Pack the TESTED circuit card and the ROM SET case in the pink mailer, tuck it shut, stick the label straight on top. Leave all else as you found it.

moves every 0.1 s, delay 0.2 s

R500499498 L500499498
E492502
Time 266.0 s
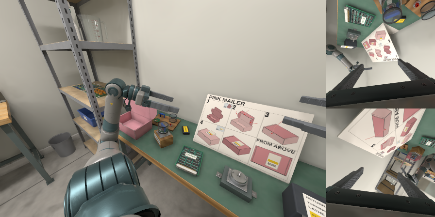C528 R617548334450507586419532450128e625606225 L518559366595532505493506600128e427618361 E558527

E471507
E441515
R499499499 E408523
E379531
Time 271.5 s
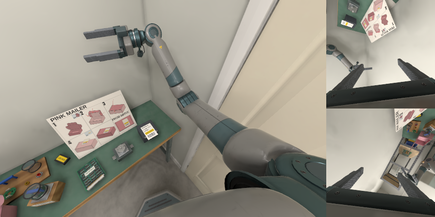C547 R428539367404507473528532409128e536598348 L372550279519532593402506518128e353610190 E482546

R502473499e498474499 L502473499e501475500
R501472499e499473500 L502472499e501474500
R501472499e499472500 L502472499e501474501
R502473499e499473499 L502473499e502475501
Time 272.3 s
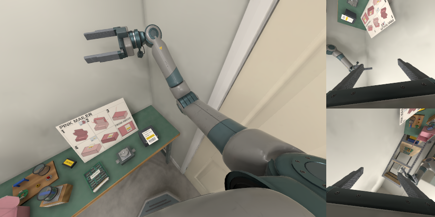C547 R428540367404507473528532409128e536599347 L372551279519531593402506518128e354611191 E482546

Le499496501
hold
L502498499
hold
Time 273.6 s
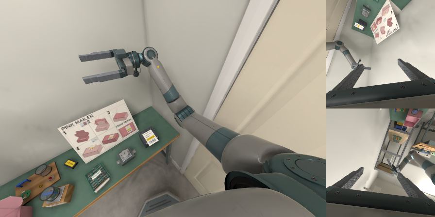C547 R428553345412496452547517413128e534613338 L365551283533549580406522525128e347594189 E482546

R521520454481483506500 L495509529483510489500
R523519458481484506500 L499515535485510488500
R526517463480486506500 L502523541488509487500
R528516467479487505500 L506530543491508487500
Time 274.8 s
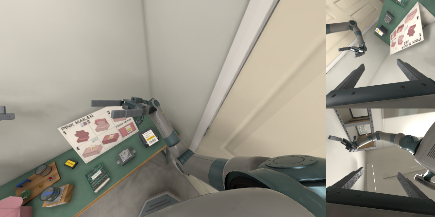C547 R452571313444441442580478444128e535651295 L368579316569547555430563534109e339547195 E482546

R538514500476492503500 L505554513508481491500
R539514503476492503500 L501551509507479492500
R538514505476493503500 L497546506505478493500
R538515507476492503488 L494544503503477494500e506530480
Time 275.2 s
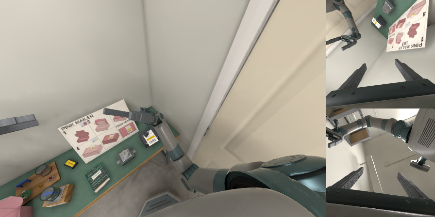C547 R463576312451425455586469459128e540658280 L370598322564534569433569528107e339555194 E482546

R537516510476493502500 L491541500501477495500
R537516512476493502472 L489539498500477495500
R536517514476493502500 L487536497498477495500
R535518515475493502486 L486535496497477495500
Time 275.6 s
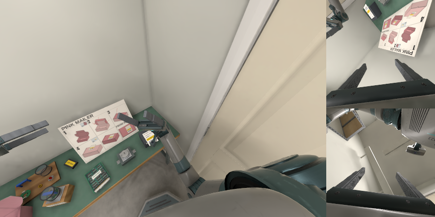C547 R475581315456414473589462476102e546662265 L367612324546528584433573513107e341565188 E482546

R534518517475493502500 L485535494496477495500
R532519519475494502500 L484535493496477495500
R531520521475494502500 L483533492495478494500
R529520521477495502500 L483531491494480494500
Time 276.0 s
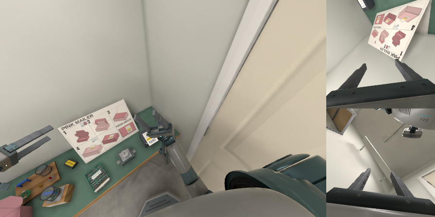C547 R485586320459409495591460493076e553664253 L362624323525528592436577494107e344574181 E482546

R522515515483496502500 L488522493495485496500
L494512496
hold
hold
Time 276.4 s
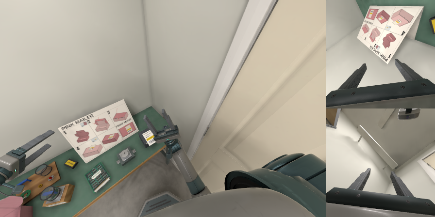C547 R494592326461409514592462508076e559664243 L357634321508533594444579477107e347582178 E482546

hold
hold
hold
R502499499
R503498499 L502497498
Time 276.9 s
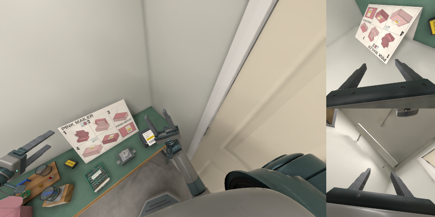C547 R494593327461409515592462509076e559664242 L357634321506533594444579475107e347583178 E482546

hold
L502497499
hold
R502499499
hold
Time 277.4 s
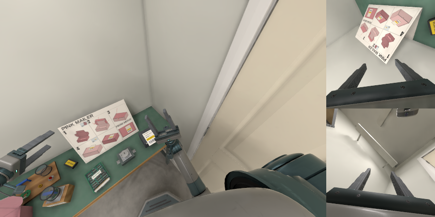C547 R494592327461409515592462509076e559664241 L357634321506533594444579475107e347582178 E482546

hold
R510507507492498501500 L496509496498494498500
R518515515485497501500 L490520492495487495500
R524522522478495502500 L485529489493482493500
R525524525476495502500 L484531488492481492500
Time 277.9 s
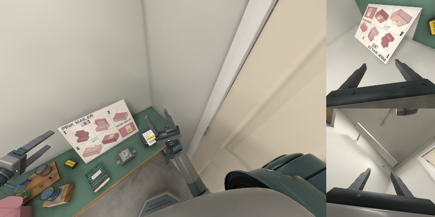C547 R496593328462410518592463511076e560664241 L356635320504534594446580473107e347582178 E482546

R524526527475495502500 L484532488491481491500
R522528528475496502500 L483532488491481491500
R521530529475497502500 L484532487491481490500
R520531529475497502500 L485531487491481490500
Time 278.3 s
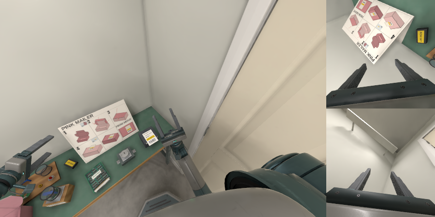C547 R503601336462416539592470525076e565663234 L350646317488543590461581456107e348587178 E482546

R518533528474497502500 L487530487491481489500
R517534528474497502500 L488530488491482488500
R515536528474498501500 L489529488491482487500
R513537528475499501500 L489528489491483487500
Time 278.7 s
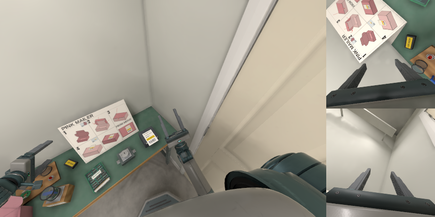C547 R509611345462429559591480536076e569661229 L345656313476553581481579442107e349590180 E482546

R511538528475499500500 L490527489491483487500
R509539527474500500500 L491526490492483486500
R507540526474500499500 L493525491492483486500e503516511
R506541524474501499500 L495524491492484485500e503516512
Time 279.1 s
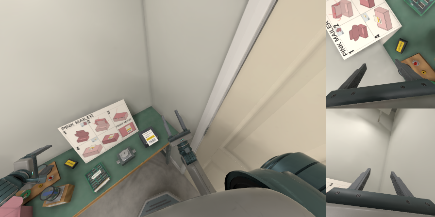C547 R513623355461448576591492541076e573660226 L341665310470565570504574433107e349594183 E482546

R504542523474501498500 L496523492493484485500e503515512
R503542521474501497500 L497522493493484485500e502514513
R501541519475501496500 L498520494493484484500e502513514
R499541517475501495500 L499518495494485484500
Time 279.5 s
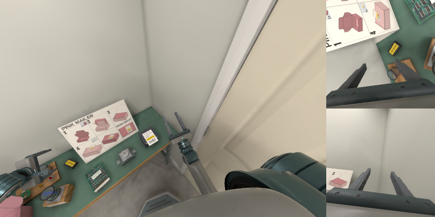C547 R514637363461472588591503541076e573660225 L339674308470575558528565430107e350599187 E482546

R497540515475501494500 L501517496494485483500
R495539513475501493500 L502517496494485483500
R494535510476501492500 L502515497494485483500
R492533507476501491500 L503514498494485484500
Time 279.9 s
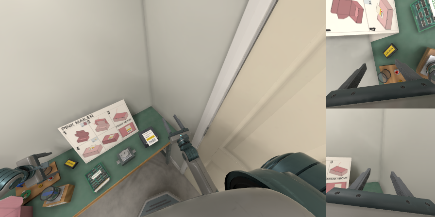C547 R513650368462499592592510538076e572661228 L338680306475584548551553433107e350603191 E482546

R490529504476500489500e485506525 L505512499495485483500
R489526501477499488500e484506529 L507510500495486483500
R487520498477499488500e482506533 L508509501496486482500
R486517494478498487500e478505536 L509508502496486482500
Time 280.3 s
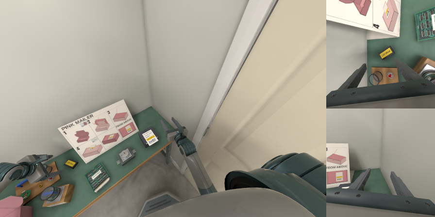C547 R510661371464527589593510535076e568662234 L339685306485591539571537440107e351607196 E482546

R484509491478496486500 L509507502496486482500
R482504488479494486500 L510506503495487482500
R480498485479493486500 L510506503495487482500
R481495484481493486500 L510505504496487483500
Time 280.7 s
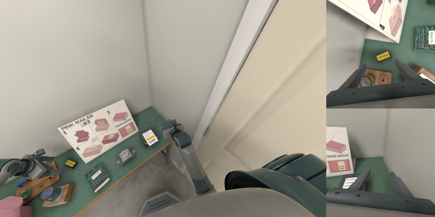C547 R505666370467552579593505536076e562664244 L341688306498595533585519451107e352611200 E482546

R487495487486495490500 L508503503497491487500
R494496492492497494500
hold
hold
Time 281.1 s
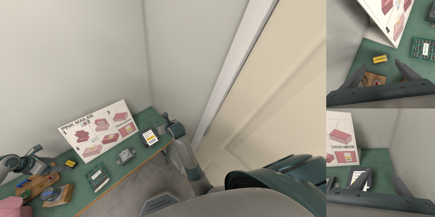C547 R499665365470570565591500541076e555664258 L344690307511595529592501461107e354614205 E482546

hold
hold
hold
hold
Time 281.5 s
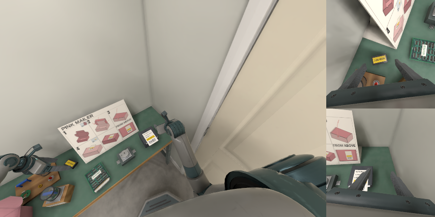C547 R499664365471571564591500542076e553664261 L344690307512595528592500462107e354614206 E482546

R501500500 L500500499
R501500500
hold
hold
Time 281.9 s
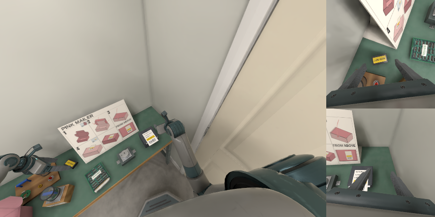C547 R499665365471571563591500542076e554664260 L344690307512595528592500462107e354614206 E482546

hold
L501513505500495501500
L502527511500492501500
L503536514500492500500
L503535513
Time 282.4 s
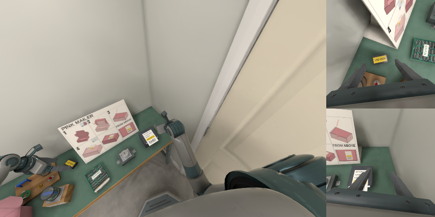C547 R499665365471571564591500542076e553664261 L344692308511595528593500464107e354615206 E482546

L503528510
L503521506
L503513503
hold
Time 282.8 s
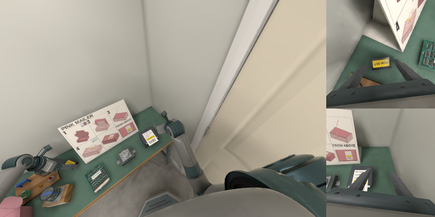C547 R499665365471571563591500542076e553664260 L344704312510595529595499469107e359622211 E482546

hold
L501499500
L501498500500500501462
hold
hold
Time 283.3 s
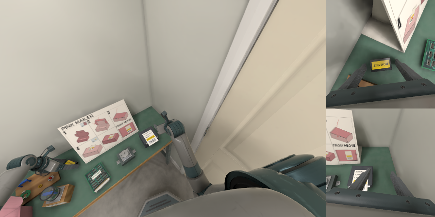C547 R499665365471571564591500542076e553664260 L345706313510595529595500469107e360624213 E482546

L501499499
hold
hold
hold
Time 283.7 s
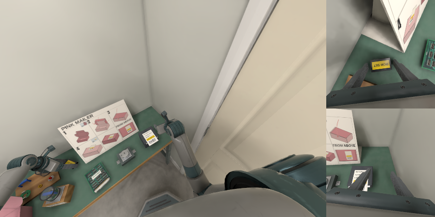C547 R499665365471571564591500542076e553664260 L345706313509595529595500469078e360624213 E482546

hold
L501499499500500500493
L501499499501500500504
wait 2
L501499500500500500500
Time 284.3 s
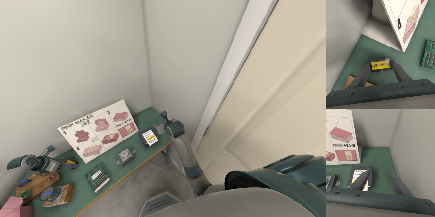C547 R499665365471571564591500542076e553664260 L345706313509595529595500469074e360624213 E482546

hold
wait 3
R490486509 L501485499
R482475514500500500525 L503471499500501500500
R483482502 L509457495500505500500
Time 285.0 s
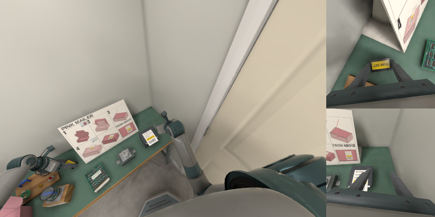C547 R499665365471571564591500542076e553664261 L345706313509595529595500469074e360624213 E482546

R494501481 L518452490500510500500
R506521463 L531452483500515500500
R515531454 L542453476500519500500
R520537453 L550456473500522499500
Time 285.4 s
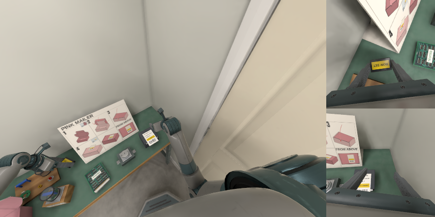C547 R495661364471572563591500542101e549663264 L348694311511595529593501464074e357619209 E482546

R522539454 L553459472500523499500
R522541456 L554460473499524499500
R523542457 L552460477499524499500
R524542457 L544459487499524499500
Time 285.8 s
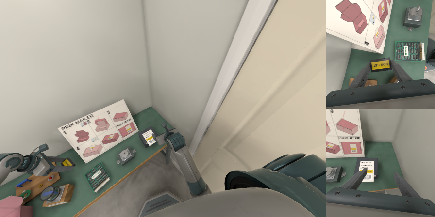C547 R500673351471571564591500542101e557664246 L362680303517595526582501443074e352610202 E482546

R525541460 L534462498500523499500
R519530471 L521472504500517499500
hold
hold
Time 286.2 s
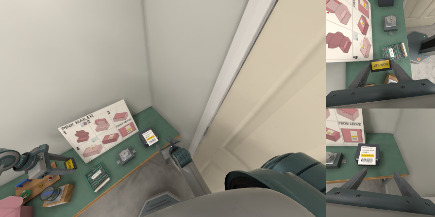C547 R507686337471571564591500542101e568661227 L375668299523595520565500424074e348603201 E482546

hold
hold
L501498499
hold
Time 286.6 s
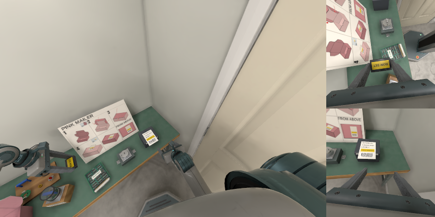C547 R508689335471571564591500542101e572659221 L377666300525595519561500421074e348603204 E482546

hold
L502498500
hold
hold
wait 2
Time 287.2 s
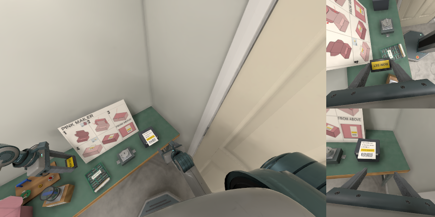C547 R508689335471572563591500542101e572659222 L377665300525595519561500421074e348603204 E482546

B497505505
B493513515
B487523526
B482532536
B477541545
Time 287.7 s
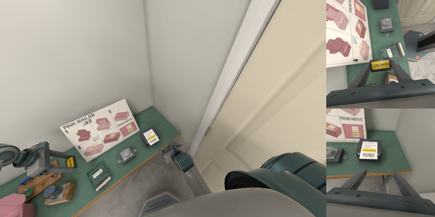C547 R507689334470572563591500542101e570659220 L376665300524595518561500421074e346603202 E482546

B473547553
B469552559
B466555563
B465557566
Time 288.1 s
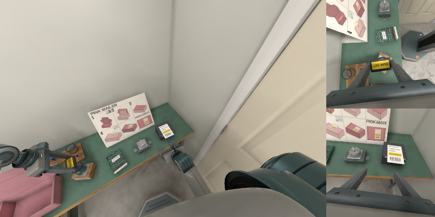C547 R508689334471572563591500542101e572659220 L377665300525595519561500421074e347603203 E482546

B464558567
B465558567
B466556564
B469551559
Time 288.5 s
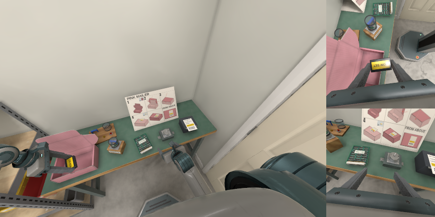C547 R508689334471572563591500542101e572659221 L377665300525595519561500421074e348603203 E482546

B473546553
B477540546
B482532537
B487523527
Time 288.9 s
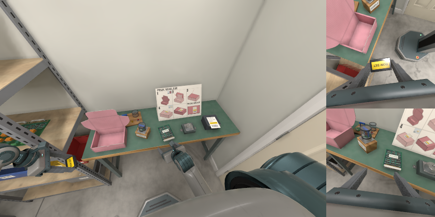C547 R509689335471572564591499542101e573659222 L378666301525595519561500421074e349603205 E482546

R502500500 B492514516
hold
hold
hold
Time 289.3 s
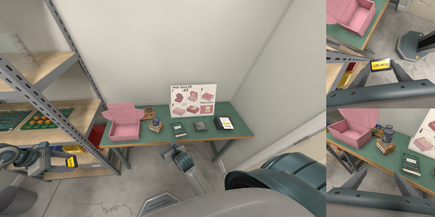C547 R509689336471571564591499542101e573659223 L378665301525595519561500421074e349603205 E482546

hold
hold
hold
hold
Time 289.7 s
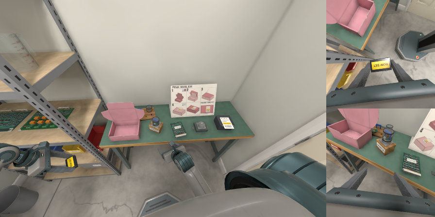C547 R508689335471572563591500542101e571659221 L377665300525595519561500421074e347603203 E482546

hold
hold
R522499508495503499500
R543498515491506497500
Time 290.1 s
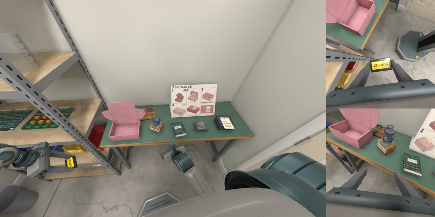C547 R508689335471572563591500542101e572659222 L377665300525595519561500421074e348603204 E482546

R560497520487508495500
R567497523485508495500
R566497528485509495500
R562496535485509495500 L501499499
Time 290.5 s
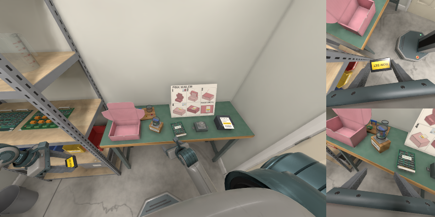C547 R518689338476577559593501538101e575660227 L377665300525595519561500421074e348603204 E482546

R549497545485509494500
R535497551485509494500
R521498540
R511498523
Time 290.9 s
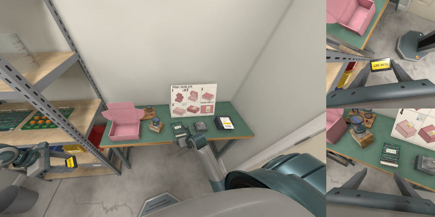C547 R537688348485587547596501528101e581662245 L377665300525595519561500421074e347603204 E482546

hold
hold
hold
R501500500
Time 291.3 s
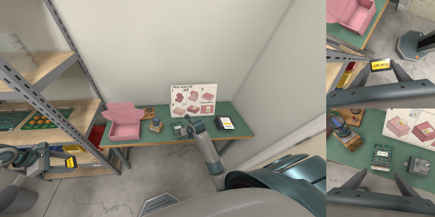C547 R543688358490591540597500523101e580662260 L377666300525595519561500421074e348603203 E482546

R499508504499501500500
R497522511499502500500
R497532515499503500500
R497534516
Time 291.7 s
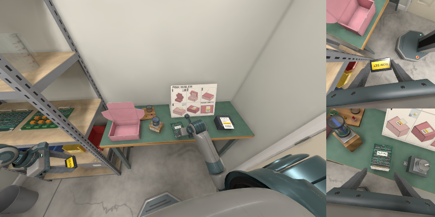C547 R543688359491591540597500523101e579662261 L377665300525595519561500421074e348603203 E482546

R498530513
R499524510
R499517506501500500500
R500509503
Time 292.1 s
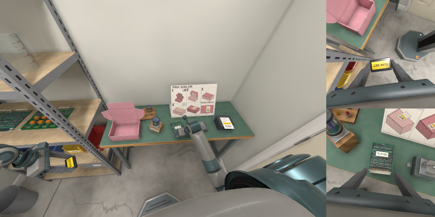C547 R542698363492592539598500520101e577662262 L377665300525595519561500421074e348603203 E482546

hold
hold
hold
R501500500500500500470
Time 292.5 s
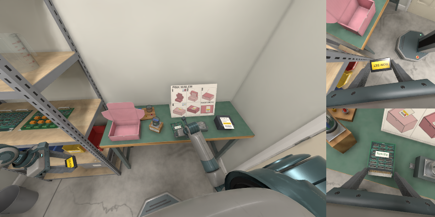C547 R541703365492592539598500520101e576662262 L377665300525595519561500421074e348603203 E482546

hold
hold
hold
hold
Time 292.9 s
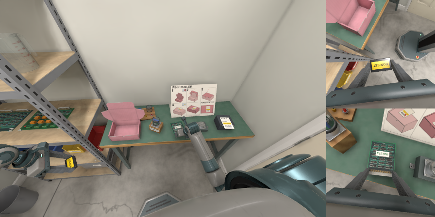C547 R541703365492591540598500520087e576662262 L377665300525595519561500421074e348603203 E482546

hold
R501484498
R500471494500499501500
R498463483500495501500
R495465468500489500500
R490472453500484500500
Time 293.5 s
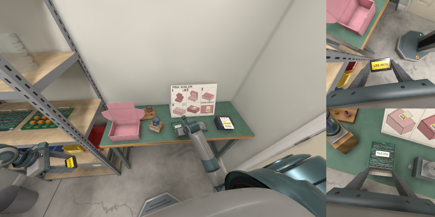C547 R541698364491592539598500521087e576662262 L377665300525595519561500421074e348603203 E482546

R483477445500480500500
R470479444500478501500
R457480449500476501500
R445481462500476501500
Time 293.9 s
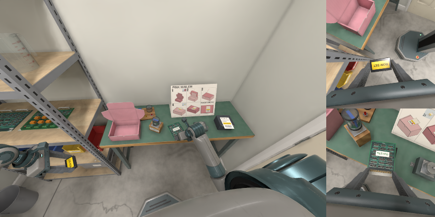C547 R537689350485592537593500537087e582661257 L377665300525595519561500421074e347603203 E482546

R437483476500476500500
R431485490500476501500e469504533
R429487500500476501500e463502541
R428488508500476501500
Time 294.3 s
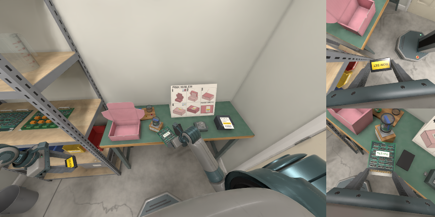C547 R519683339476592532580500560087e581662256 L377665300525595519561500421074e347603204 E482546

R429489514500476501500
R430490519500476501500
R431492522500476501500
R433493524501476501500
